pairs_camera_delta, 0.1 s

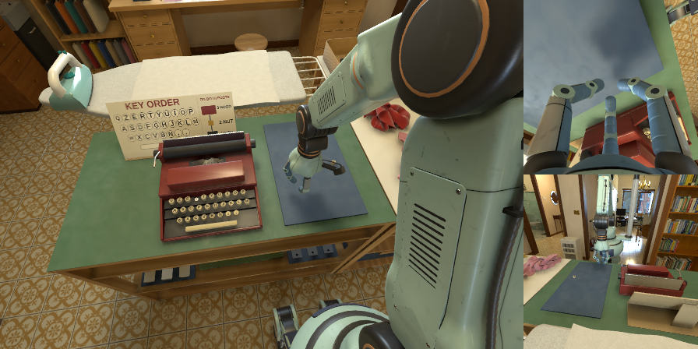R 119 23 719, 0 56 83, -83 46 -32, 24, tips 0 -20 146, 18 10 146, -17 10 146. Base. Head -8 56. Camera 1515, 0 -56 -83

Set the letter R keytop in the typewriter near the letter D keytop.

position x=+50 y=-34 z=+24 rotation rx=+0.3 ry=+7.7 rz=+10.5 grip=-1 thumb thumb_x=+0 thumb_y=+0 thumb_z=+0 index index_x=+0 index_y=+0 index_z=+0 middle middle_x=+0 middle_y=+0 middle_z=+0 | base forward=+0 left=+0 turn_left=+0.0 | head pan=+0.0 tilt=-0.1
